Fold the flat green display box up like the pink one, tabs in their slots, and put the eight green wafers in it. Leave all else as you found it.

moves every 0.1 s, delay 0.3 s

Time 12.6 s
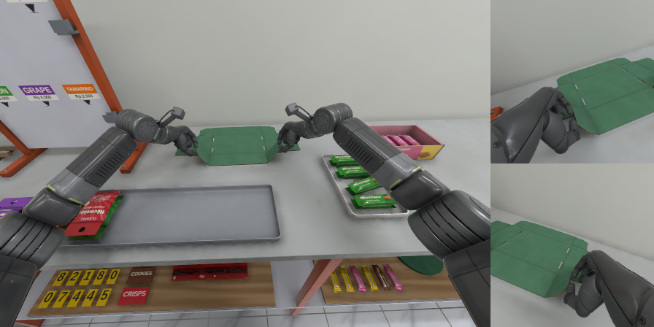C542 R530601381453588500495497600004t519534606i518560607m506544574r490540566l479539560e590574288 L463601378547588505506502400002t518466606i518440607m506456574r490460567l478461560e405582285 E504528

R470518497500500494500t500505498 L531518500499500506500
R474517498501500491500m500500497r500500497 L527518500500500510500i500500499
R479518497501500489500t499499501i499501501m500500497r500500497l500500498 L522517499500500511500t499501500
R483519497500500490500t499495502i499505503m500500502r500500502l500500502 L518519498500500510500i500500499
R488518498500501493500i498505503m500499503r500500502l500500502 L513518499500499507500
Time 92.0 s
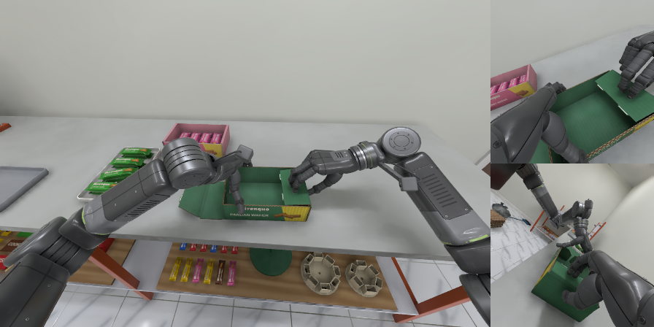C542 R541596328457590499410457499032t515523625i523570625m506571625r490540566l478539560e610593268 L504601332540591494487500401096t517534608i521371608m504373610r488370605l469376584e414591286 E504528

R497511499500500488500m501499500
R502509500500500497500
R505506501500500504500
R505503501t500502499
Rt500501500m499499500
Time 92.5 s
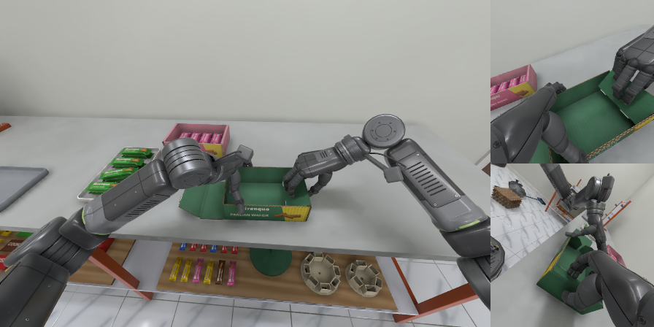C542 R540601328482598500402482498032t515523625i523570625m507569625r490540566l478539560e609588272 L504601332540591494487500401096t518535608i521371608m504373610r488370605l469376584e414591286 E504528

hold
Ri501499500
hold
R503499499500500504500t500498500i501500500m500501499
R506500499500500510500
R509501500500500515500i499500500e506511487
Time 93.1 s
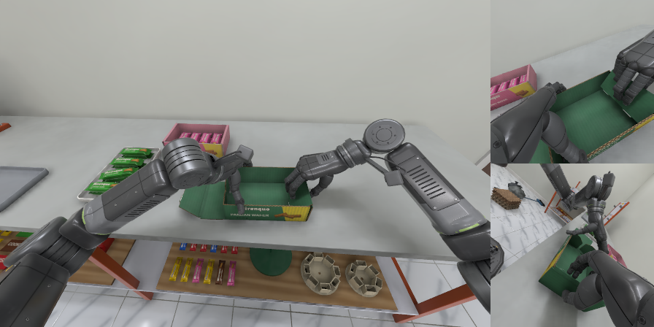C542 R541602329478597500403478498032t515524625i524571625m506570626r490540566l478539560e609590271 L504601332540591494487500401096t518534608i521371608m504373610r488370605l469376584e414591286 E504528

R508501500500500517500i499499500 Lt498496502i499502501
R506502499500500514500
R502506499500500509500i499497500
R500509499m499498500 Lt497495504i500504503l500499500
R499512499500500499500i500496499m499497500 Lt497495504
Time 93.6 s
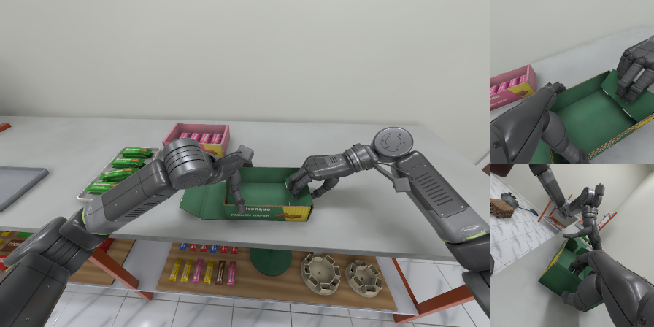C542 R543602329459591499409459498036t515522625i524574626m506573625r490540566l478539560e611595266 L504601332540591494487500401096t518534608i521371608m504373611r488370605l469376584e414591286 E504528

R498514499499500497500i500496499r500499501 Lt497494504i500505503
R497516499498500496500i500496499 Lt497497502i500503502
R497516499498500496500i499496499m500498500
R496516499497500496500r500498503 Lt498498502
R496516499m501499500r500498504
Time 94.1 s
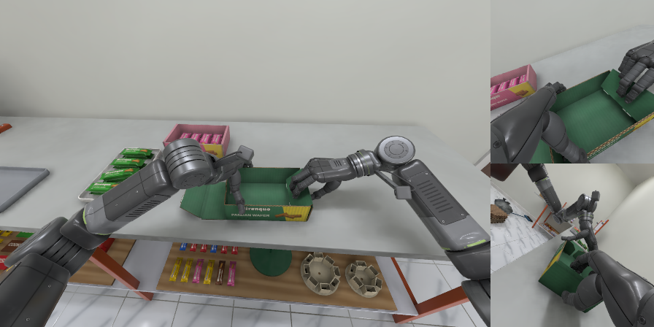C542 R543603330455589501411455498035t515522624i524573626m506572625r490542564l478539560e611596266 L504601333540591494487500401096t518533609i521371608m504372611r488370605l469375583e414591287 E504528

hold
Ri500498500r500498505
Rr500498506
hold
Rt500498500i500501500m500503500r501498506
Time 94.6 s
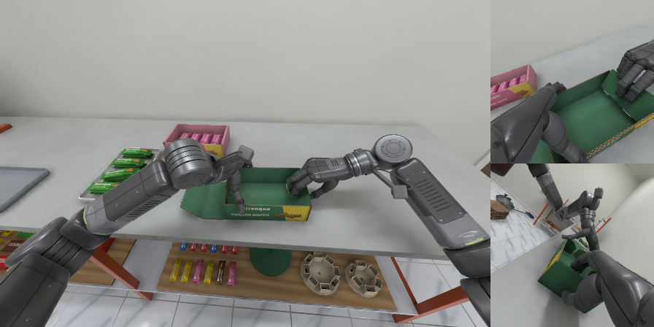C542 R542604330458591503409458497034t515522625i523571625m507570625r490541563l478539560e611596266 L504601333540591494487500401096t518533609i521371608m504373611r488370605l469375583e414591287 E504528

R498516499496499497500
R497516498i500501500r501498506
R496516499496499496500r500498507 Lt498497502i499504503m500502501
R494516499495500496500i501500500
R494516499495500496500i501500500r500499508
R493516498496499496500i500500501r500499508
Ri499500500
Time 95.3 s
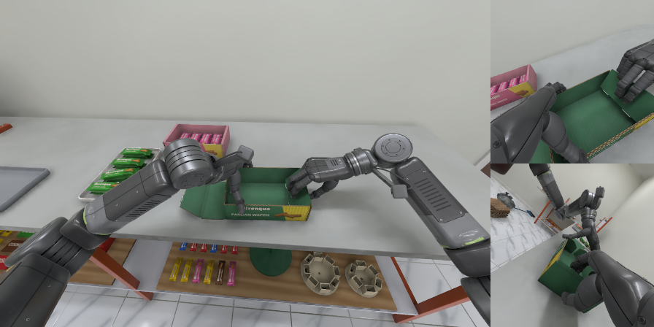C542 R542604330460592503408460497038t515520624i524573625m507573625r491539563l478539560e611595267 L504601333540591494487500401096t518533609i521371608m504373611r488370605l469375583e414591287 E504528

hold
R495516498
hold
Ri500498500r499500509
R495516498495499498500r499501510
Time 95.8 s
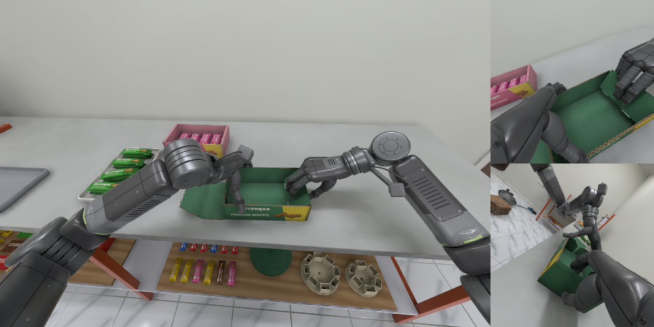C542 R541604330463593504407463498039t515520624i524574626m507574625r491538563l478539560e610595267 L504601333540591495487500401096t517533609i521372609m504373611r488370605l469375583e414591287 E504528

R493516498495499497500
R492516498495499496500
R491516499496498496500r500502511
R492516499496498496500i500498499
R493515498i500499499r500503511
Ri500501500r500503511
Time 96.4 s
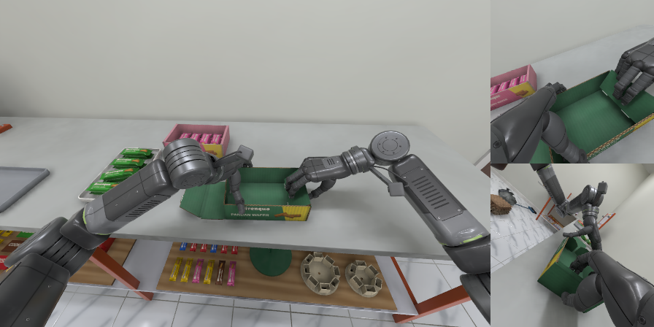C542 R541604330465593503406465498039t515520624i524574626m507574625r490538563l478539560e610594268 L504601333540591495487500401096t517533609i521372609m504373611r488370605l469375583e414591287 E504528

Rr499504511
hold
Rr499505512
Lt500496502i500503501
R495511499t500504500i500497500m500496500r500502506
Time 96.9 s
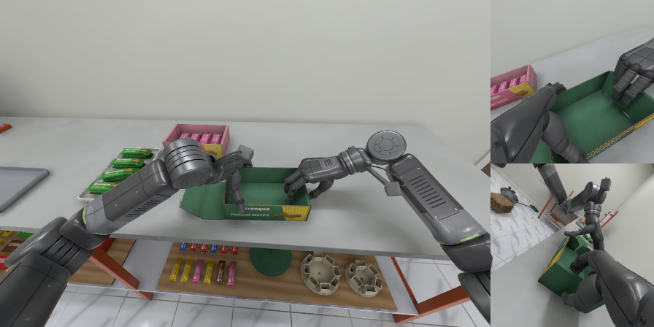C542 R540604330466594503406466498038t515520624i524573625m507574625r490539565l478539560e610594268 L504601333540591495487500401096t517533609i520372609m504373611r488370605l469375583e414591287 E504528

R496506498496499498500t500505500i500495500m500495500r500501502
R497501498497499496500t500505500i500495500m500495500r500500501
R498498498497499494500t500505500i500495500m500495500
R499495498498499492500t501500500i500495500m500495500
R499493498499499489500t500499500i500501500m500495500
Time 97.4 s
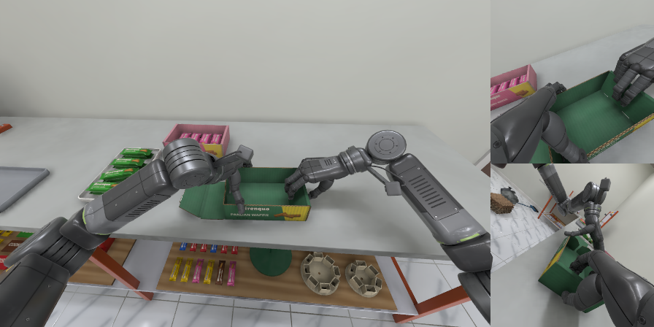C542 R540604330467594502406467498033t515523625i524571625m507571625r490541565l478539560e610594268 L504601333540591494487500401096t518533609i521372608m504373611r488370605l469375583e414591287 E504528

R498493497499499486500i500501500m500494500
R498498498500500484500t500503500i500499500m500499500
R499503499500500486500t501516496i499491498m499493497r500500498l501500498
R501505499t503528491i498485496m499488494r500500497l501500497
R503504499500500498500t503533487i498484495m499485493
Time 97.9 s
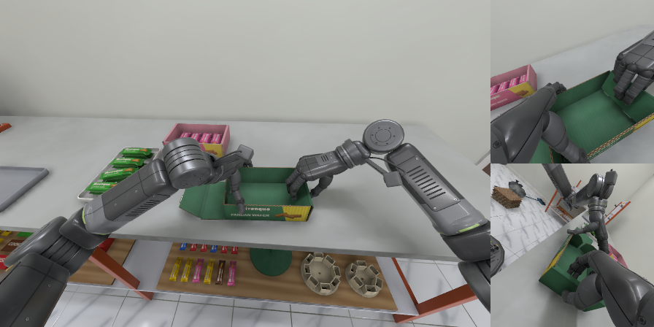C542 R541602328484599500401484498028t515523625i524568626m507564626r490540566l478539560e609587272 L504601332540591494487499401096t518533609i521372608m504374611r488370605l469375583e414591286 E504528

R503501499500500503500t503526489r500500497l501500497
R503499499500500505500t502523490i499490496m500491496r500500497
R504498499500500505500i499489496m500490496l501501497
R504497500500500504500i498488496m499489496r500500497
R504497500500500503500t502523490i498486495m499487494r500500497l500500498
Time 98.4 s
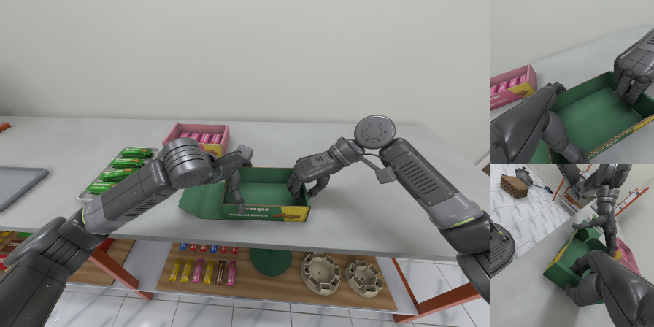C542 R542604328493600500400493498004t516537622i523557623m506556622r490540563l479539557e609586273 L504601332540591494487499401096t517533609i520372608m504374611r488370605l469375583e414591286 E504528

R503498500500500502500i497485495m498486494l500500498
hold
R502499500t501524490i497485494r499501498
Rm501486493l500501499 Lt497497502i499503502
hold
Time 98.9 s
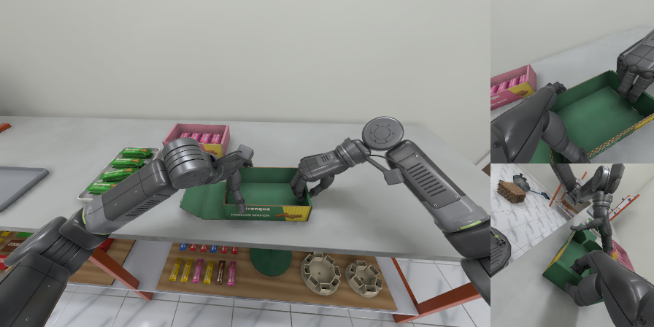C542 R543603329486599500401486498003t516538622i523557624m505556624r491540558l479540553e610588271 L504601332540591494487499401096t519533609i521372608m504374611r488370605l469375583e414591286 E504528

hold
R500501499t501519492i500488495m499489495r500502499l500501499
R499504500t500515494i500490496m499491496 L499501498
R498506500t500513495i500491496m499492496 Lt496498502
R498509500t499511496i499491497r500501499 L499501498m500502501
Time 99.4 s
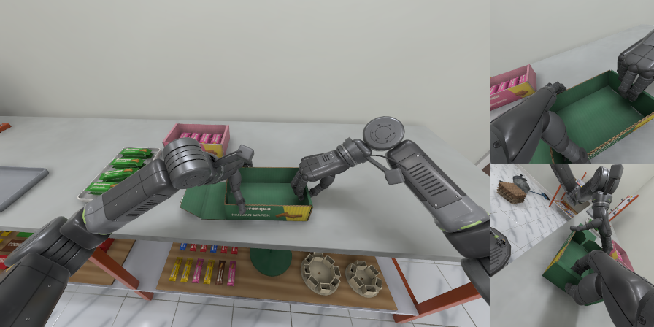C542 R544603329486599500401486498003t515539623i522557625m507556624r490541557l479541552e610587271 L504601332540591494487499401096t519532610i521372608m504374611r488370605l469375583e414591286 E504528

R499512500t499510497i499492497m499493497
R499514500t499509497i499493498m499494498 Lt497499501m500501501
R499515500t499509497i498494498 Lt497500500i500502502
R500515500t501511496i499495498m500496498
R500516499i499496498 Li500501501m500501500
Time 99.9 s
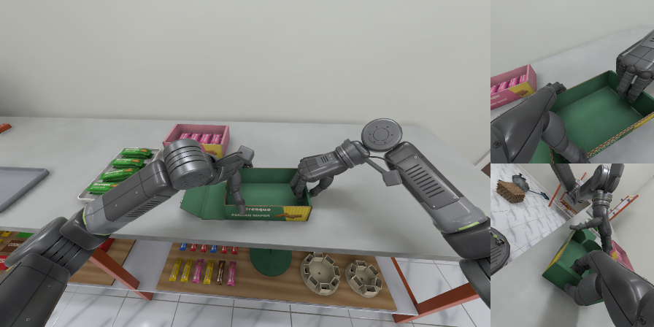C542 R543605330485599501401485498004t515537623i524556624m506556624r490543555l478541551e609589272 L504601332540591494487500401096t518533610i521372608m504374611r488370605l469375583e414591287 E504528

R500517499 Lt497499500m500500499
R500518499t501511497i499496499
L499501500
hold
Lt499499501
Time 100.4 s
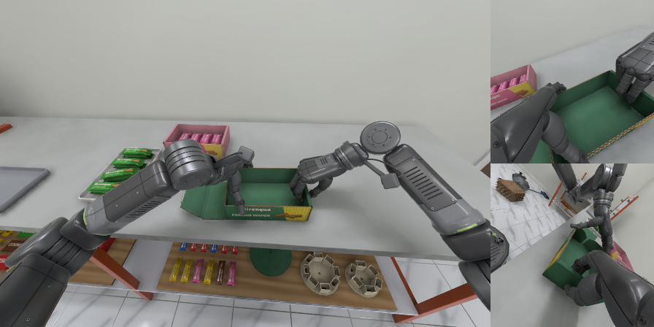C542 R543605330485599503401485497005t516536623i524556624m506555624r490544555l478542551e610589272 L504601333540591495487500401096t518534609i521372608m504373611r488370605l469375584e414591287 E504528

Li499501501m500500501
hold
Lt498498501
hold
Rt501509497i499497499m500497499 Lt498499501
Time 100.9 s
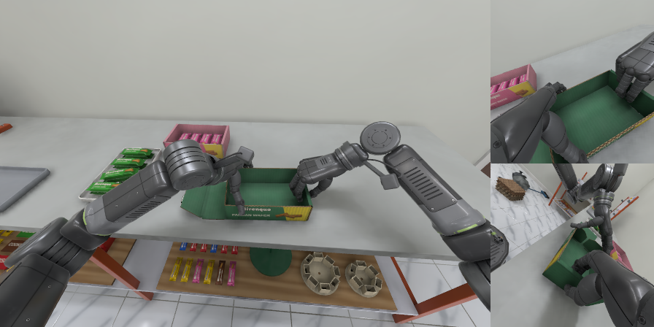C542 R543606330485599503401485497005t516535623i523556624m506555623r490543554l478541551e610589272 L504601333540591494487500401096t518534609i521371608m504373611r488370605l469375583e414591287 E504528

R500512499t500504499i500499500m500499500e501501499 L500498501t499500500i500501500
R500506498t500499500i500501500m500501500 L500495501t500501500i500499500
R499504498t500499500i500501500 L500488501t500501499i500498499m500499499r500499499
R499504498t500498500i500502500m500502500 L500479501t500502498i500497497m500497497
Rt500498500i500503500m500503500 L499475512500500501500t499502498i500499498
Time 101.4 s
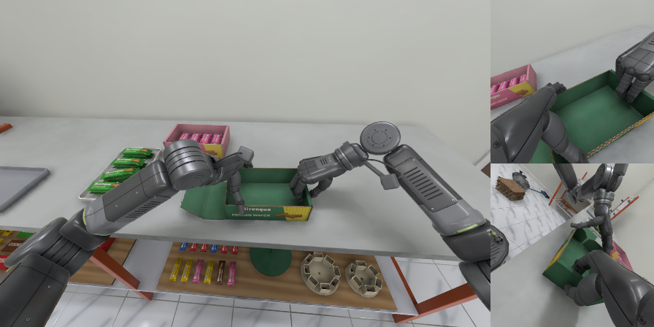C542 R543605330486599503401486497006t516535623i523556625m506556624r490543554l478541551e610588272 L504601333540591494487500401096t518534608i521371608m504373611r488370605l469375584e414591287 E504528

R500504498t500496500i500505500m500506500 L497475529500499504500i500500499e511476515
Rt500490500i500510500m500511501r500499504l500499501 L496476542499498505500t498500499e516473517
Rt500492501i500509501r500496507l500498505 L495476545500498505500i500501501e518472516
R500504498i500507501m500507502r500499509l500499504 L489475529503503507500t499500500
Rm500503501r500499509l501499506 L481472509507509509500
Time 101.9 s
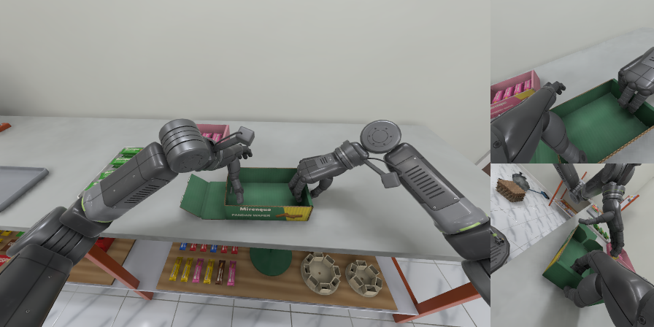C543 R543605329486599501401486498015t515531624i523561625m506560624r490543555l478541551e610588271 L503591339537593494488499401096t517536607i521369606m504370608r488369604l469375584e418582292 E504528

Ri500502500r500499508 L482479496506509508500
Rm500501500r499501510l501499504 L490489496
Rr499500509 L497498498501501501500
Rr499501510
Rr500502509l500500501
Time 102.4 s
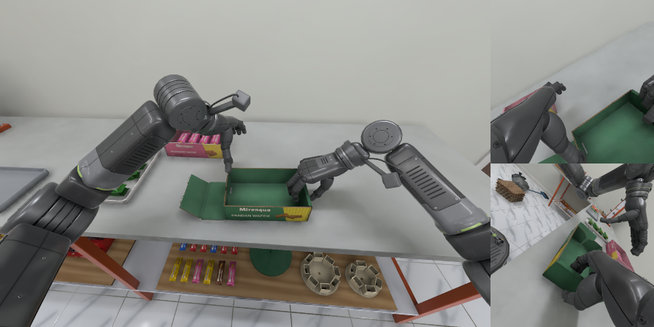C542 R543605329485599502401485498031t515523625i523569625m506569625r490539563l479539557e610588271 L497580348526597497479503402096t515536607i521370607m504370608r488369604l469375584e418574294 E504528

Rr500502508
Lt500497504i501505505m500502502r500505503
Lt502490509i502512511m501509508r499533511l500511511
Lt502483513i502518514m502513511r500576495l506553521
Rr500502505 Lt502481512i502517511m502521514r502581467l509580499
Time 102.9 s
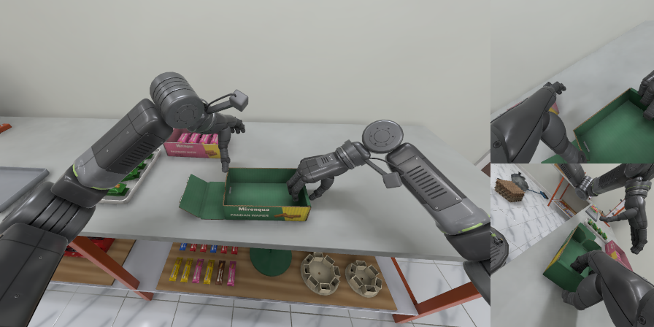C542 R543604329485599502401485498032t515523625i523570625m506570625r490539568l478539560e610588271 L497580348526597498479503402096t515536607i521370607m504370608r488369604l469375584e418574294 E504528

Lt499485508i501511506m501517510r504555455l508570467
Rr500502504 Lt498491504i500508504l506537459
Lr501503488l502508476
Rr500501503
Rr500501503 Lr500500498l501500498
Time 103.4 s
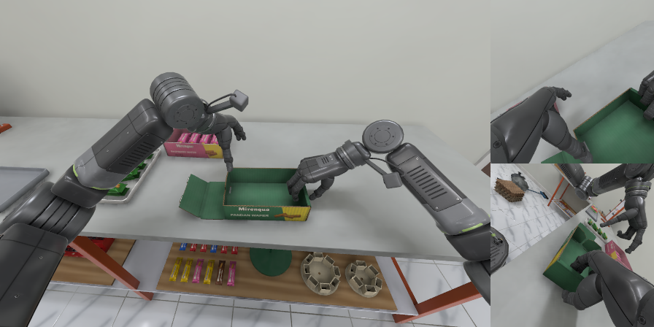C542 R543604329485599502401485498032t515523625i523570625m506570625r490540568l478539560e610588271 L497580348526597498479503402096t517515622i524390622m506392624r490458576l478459577e417574294 E504528

Lr500500498l500500498
Lr500500498
R499505499r500501503 L496500498501503500500t500491501i500507501m500505500r500500497l500499497
R499501499 L487500493504510500500t500485501i500512501m500510500r500500498
R500492499497500497500 L478500489506516500500t500485501i500514501m500512500
R500480499498500494500r499500502 L473500486507519500500t500487500i500512500m500512500l500500499
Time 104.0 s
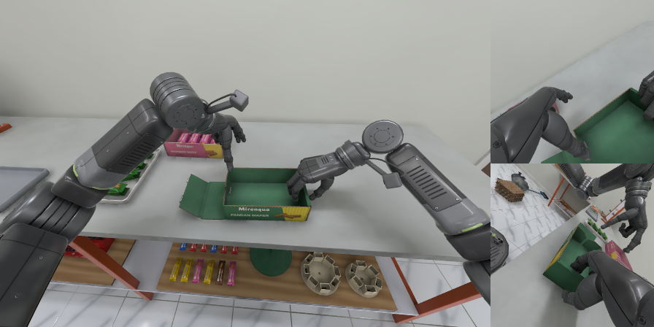C542 R543604329485599502401485498032t515523625i523570625m506570625r490540567l478539560e610588271 L496580348526597498478504402096t515511623i523396625m506395625r490460567l479461562e417574294 E504528

R499468499499500492500r499500500 L473501484507520500500t500487500i500511500m500512500
R496461498500500491500r500500498 L473501484507521500500t500485500i500511500m500512500
R492465498500500492500 L474501484507521500500t500486500i500511500m500512500
R484476499r500500498 L474501485507520500500t500489500i500512500m500512500
R477489500 L474501485507520500500t500497500i500510500m500512500
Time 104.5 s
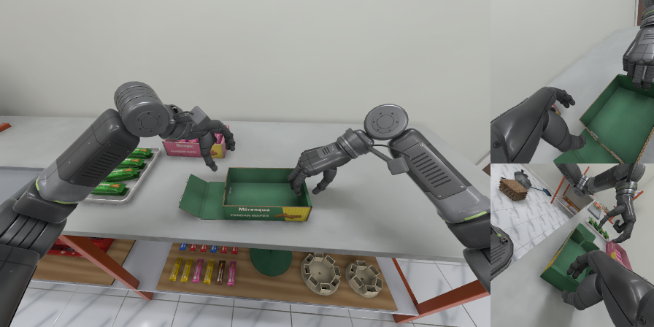C543 R544596329493600500400493498032t515523625i523570625m506570625r490541569l478539560e610583273 L487581342525597501453513412062t515490624i523415626m506412625r490460566l479461560e406577287 E504528

R469499500r500499499 L474501486507520500500t500499500i500506500m500505500
R467508501 L474501486508520500500t500498500i500503500m500505500
R471519500 L474501485508520500500t500495499i500503499m500502499
R480529500 L474502485507521500500t500501500i500501500m500501500
R491536499 L475503486507521500500t500498500i500502500m500501500
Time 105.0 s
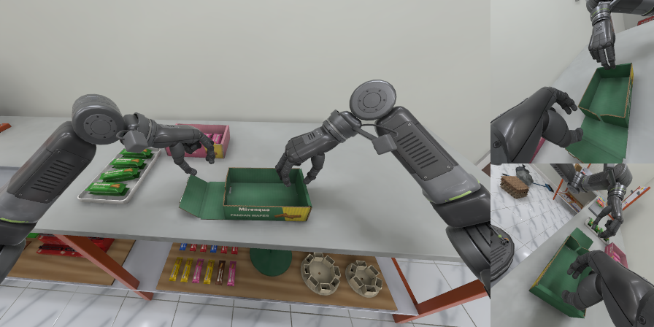C542 R532589329498600500400498498032t515523625i523570625m506570625r490540567l478539560e601577281 L473582335526596505425523438035t515479624i523429626m506427625r490460566l479461560e392580274 E504528

R497537500e502517493 L473506488507521499500t501490498i500506499m500505499r500500498l500500498
R500534499 L469513491507520498500t500499500i501500500m501500500r499500500l500501500
R501526499 L466523496505519496500i500498500m500500501r500500501
R501521499 L463536503504518493500m500498501r500500501l500500501
R501514499 L466538506503515492500
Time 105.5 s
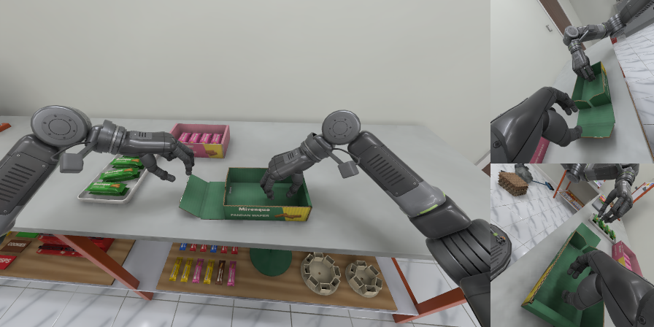C543 R527605329498600500400498498032t515523625i523570625m506570625r490540567l478539560e600585280 L460584329529595507410530469023t516471623i524434625m506432624r490460565l479461559e385582265 E504528

L477528505502510494500
Rt499501500 L489514503501505497500
hold
R501508499
L501499500
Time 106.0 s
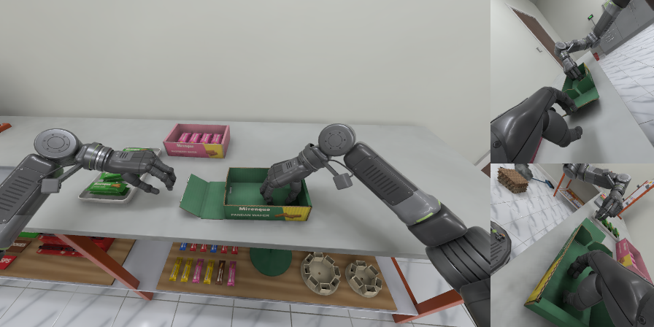C542 R527609330499600501400499498032t515523624i523570625m506570625r490540567l478539560e600587279 L447598331541591504409541490031t515476624i523430625m506430625r490460566l478461560e386589261 E504528

hold
hold
hold
L502498499
Rt498501501 L503498500
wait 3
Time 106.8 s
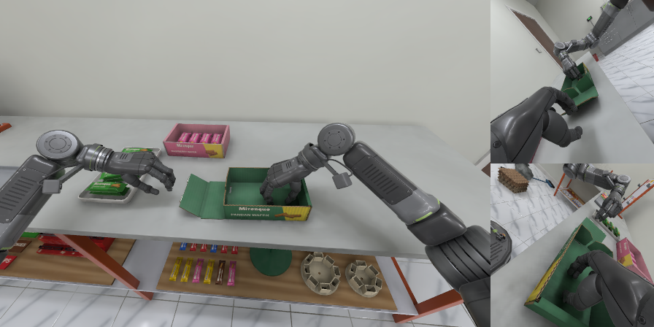C542 R527609330499600501400499499032t516523624i523570625m506570625r490540567l478539560e600587279 L447598331540591504409541490031t515476624i523430625m506430625r490460566l478461560e386589261 E504528

L503504499499500506500
Rt498501500 L505508500499500511500e500492506
L506511500499500515500
L506511500499500515500
Rt498501499 L506512499498500515500
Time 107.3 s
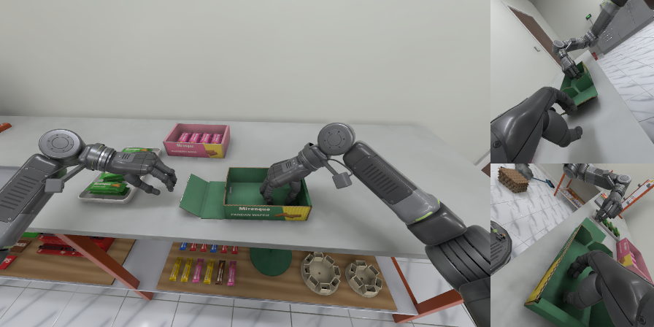C542 R527609330499600501400499499032t515523625i523570625m506570625r490540567l478539560e600587280 L448600332534594503407534490031t515476624i523430625m506430625r490460566l478461560e386588263 E504528

L507512500498500514500
L513512500499501508500
L521511499501502500500
L530508498501503491500
Rt499502500i500499500m500499500r500500499 L535503499501504485500
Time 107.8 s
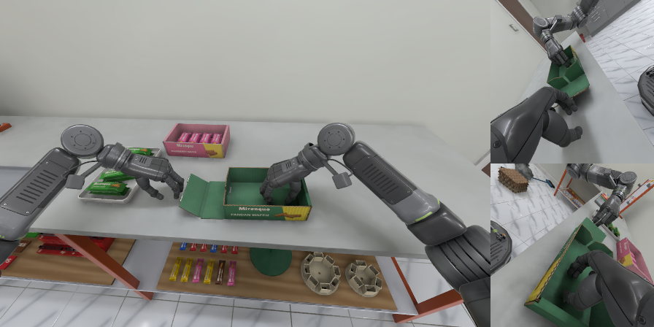C542 R527609330499600501400499499032t515523624i523570625m506570625r490540567l478539560e600587279 L450606332513599501401513490030t515476624i523430625m506431625r490460566l478461560e388586267 E504528

Rt500507499i500497499m500497499r500500497l500500498 L530495500501505482500
Rt500510498i500495499m500495498l501500497 L522489500501505481500
Rr500500497 L516486499501504482500m501498500
Rt499499501i500503501m500503501r500500502l500500501 L516484499500504483500
Rr500500502l500500502 L521481500500505488500
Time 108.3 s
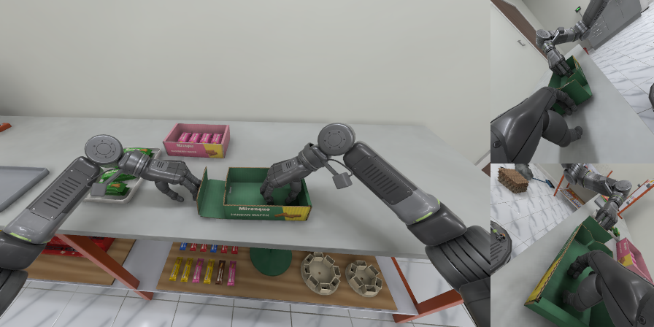C542 R527609330499600501400499499028t516524623i523567625m506567624r490540564l478539558e600587279 L464606332535594501406535497030t515476624i523430625m506432625r490460566l478461560e393593268 E504528

L526478500500507495500m500495501
Rt499499501 L529476500500507499500
R501508499i501502500 L530477500500506500500i501497501e516490522
Rt499501501 L530479499i501497501
Ri501500500 L529481499m500497501
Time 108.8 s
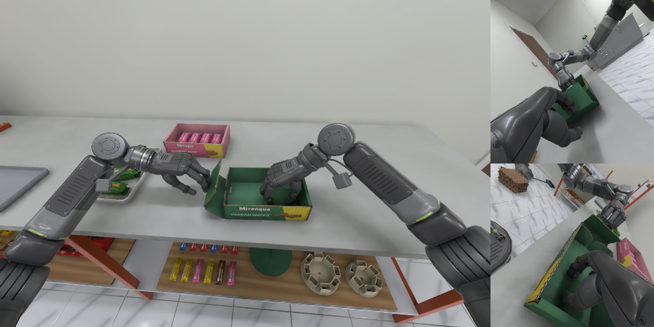C542 R527609330499600501400499499032t515523624i523569625m506570625r490540566l479539559e600587279 L473598332550587498414550504029t515476624i523433625m507431625r490460566l478461560e398596271 E504528

Ri500499500 L529489499i500497500m500498501
Rt498500501 L528495499m500499501
L518499499i500499500
Rt498500500 L508499499i500501500m500500501
Li500502500
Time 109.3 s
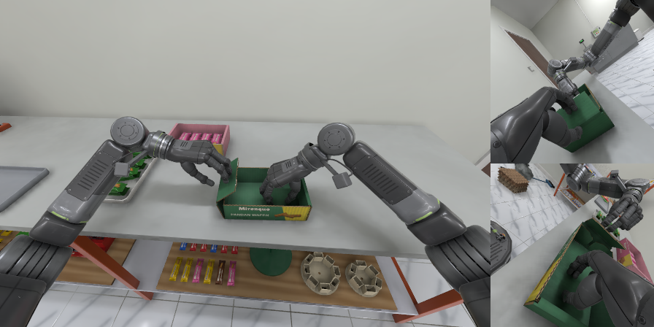C542 R527609330499600501400499499031t516524625i524570625m506570625r490540566l479539559e600587279 L488590331550587496414550507032t515476624i524429625m506428625r490460566l478461560e406593280 E504528

hold
hold
hold
Lm500501500
Rt497501500 L500500500
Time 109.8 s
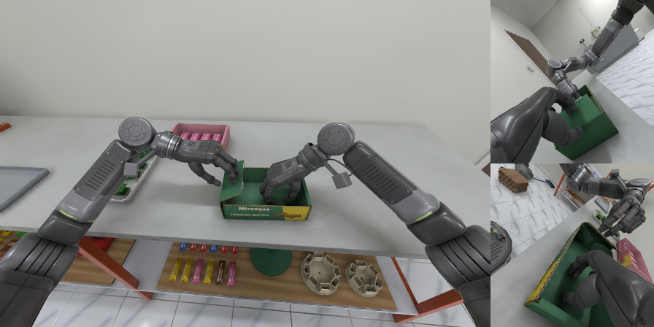C542 R527609330499600501400499499032t516523625i524570625m506570625r490540566l479539559e600587279 L490590331550586496414550507031t515476624i524430625m506429626r490460566l478461560e407593281 E504528

L500501500m500501499
hold
hold
hold
L497505499500500497500
L494511498499501494500
